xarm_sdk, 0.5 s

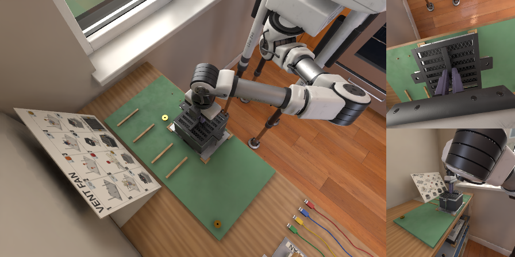R 638 -3 963, -2 0 -100, -3 100 0, 9. Base. Camera 896 201 1625, -29 -27 -92, -71 70 2
arm.set_servo_cartesian([638.4, -3.3, 963.2, -179.8, -1.1, -178.5])
arm.set_gripper_position(70)
base.move(0.0, 0.0, 0.0)

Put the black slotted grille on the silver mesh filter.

arm.set_servo_cartesian([638.2, -2.8, 956.2, -179.8, -1.1, -178.3])
arm.set_gripper_position(0)
